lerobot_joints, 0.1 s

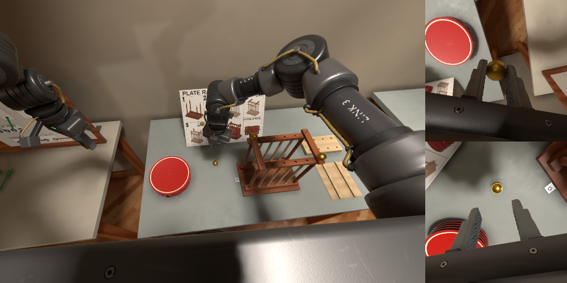R joints 89 -1 -128 78 -53 7 20, 527 -54 934, -1 0 -100, -47 -88 0, 45. L joints 117 52 -122 121 -73 9 130, 442 363 1133, 0 0 -100, 43 90 0, 26. Torso joints 896. Base. Head -4 56. Camera 121 -5 1580, 56 -4 -83, -8 -100 0
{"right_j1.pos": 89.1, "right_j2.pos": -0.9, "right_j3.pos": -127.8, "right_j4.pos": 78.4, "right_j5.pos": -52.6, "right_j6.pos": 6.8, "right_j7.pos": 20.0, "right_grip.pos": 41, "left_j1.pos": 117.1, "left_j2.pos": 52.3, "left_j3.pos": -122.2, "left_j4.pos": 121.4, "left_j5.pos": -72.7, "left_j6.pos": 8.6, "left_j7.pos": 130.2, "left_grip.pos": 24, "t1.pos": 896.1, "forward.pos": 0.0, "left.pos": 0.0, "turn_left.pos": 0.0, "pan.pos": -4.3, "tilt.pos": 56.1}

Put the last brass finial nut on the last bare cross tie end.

{"right_j1.pos": 84.4, "right_j2.pos": -1.8, "right_j3.pos": -128.2, "right_j4.pos": 73.4, "right_j5.pos": -51.8, "right_j6.pos": 4.7, "right_j7.pos": 16.0, "right_grip.pos": 41, "left_j1.pos": 117.1, "left_j2.pos": 52.4, "left_j3.pos": -122.2, "left_j4.pos": 121.5, "left_j5.pos": -72.7, "left_j6.pos": 8.6, "left_j7.pos": 130.3, "left_grip.pos": 0, "t1.pos": 896.3, "forward.pos": 0.2, "left.pos": 0.0, "turn_left.pos": 0.0, "pan.pos": -4.2, "tilt.pos": 56.1}
